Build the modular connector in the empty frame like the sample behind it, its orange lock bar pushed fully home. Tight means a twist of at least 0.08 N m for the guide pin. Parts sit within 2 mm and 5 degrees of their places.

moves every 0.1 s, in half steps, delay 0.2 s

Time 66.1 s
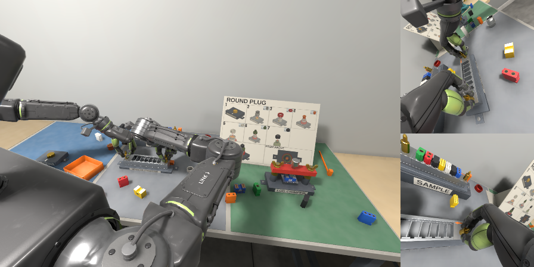C532 R468629408500600500573500569007t513535624i524557625m506556624r490543556l478541551e514579346 L422631413499600500401499511006t516465625i524446625m506442624r490457556l478458551e336567380

R502498501498596501500e413474529 L503496503502598499500
R502496501499600498500e408474522 L503496503501600498500
R502496499499584498500t507515495 L505496503499582498500
R502496499500546500500 L507496502500544500500
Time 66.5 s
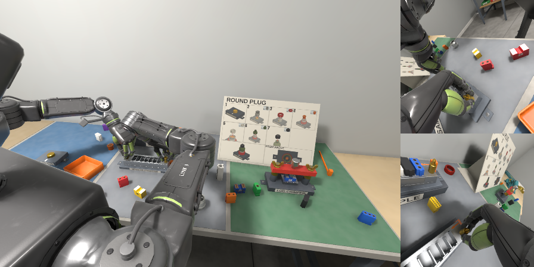C532 R468629408500600500599500513007t512535624i524557625m506557624r490543556l478541551e497576352 L422631414500600501427500568006t516465624i524445626m506441625r490457556l478458551e350570387

Lt496488496
hold
Rt508513496i498493498m500496499
Rt505508498i499496499m500498500 Lt497493497i499504498m500504498
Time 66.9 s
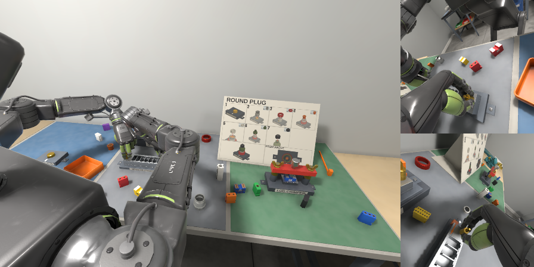C532 R468629408500600501600500493007t513535623i524557625m506557624r490543556l478541551e492576352 L422631414500600500441500581006t516465624i524445625m506442625r490457556l478458551e355571389

Rt501501500i500499500m500499500 Lt500499500i500501500m500501500
Rt499498500i500502500m500502500 Lt500502500i500498500m500498500
R504498499t499497500i500504500m500504500 Lt500503500i500496500m500496500
Rt500495500i500507500m500507500r500499501l500499501 L504496501t500507500i501490500m500492500r500501501l500501501
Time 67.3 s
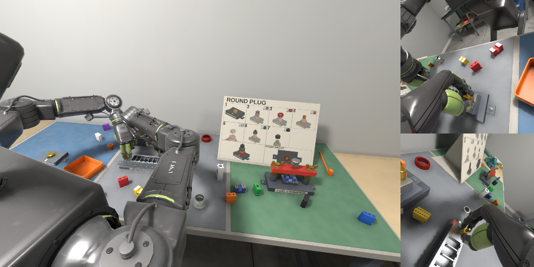C532 R468629408500600501600500493009t513534624i524558625m506557625r490543556l478541551e492576352 L422631414500600500441500581009t516466625i524444626m506441625r490457556l478458551e355571389

Rt502495500i500506500m500507500r500499504l500499504 L504496499500500500500t499506500i500489500m500494501r500501502l500500503
Rt503495500l500499503 Lt499504500i499491499m500497501r500502506l500501503
Rt502498500i500502500m501502500r500499507l501499506 Li499497499m501500500r500501504l501502506
Rt501500500 L499496496i499501500r501503504
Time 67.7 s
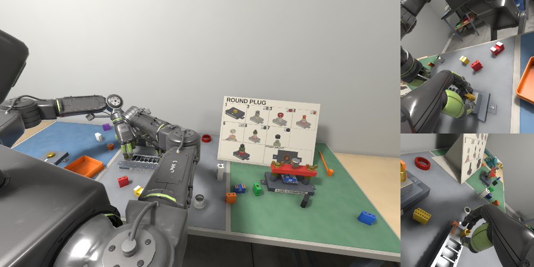C532 R469629409500600500600500493022t514528624i524565625m506565625r490542559l478540554e492576352 L423631414500600500442500581024t515472624i524433626m506434625r490459558l478459553e355571390

Rr500499505l501499504 L499496496r501502503l500500503
R499498498500484500500r500500502 L499496496500484500500r500501503l501500502
R499498498500446500500 L501498496500446500500i500501500r500500502
R501498498500414500500r500500501e572484488 L503498495500414500500
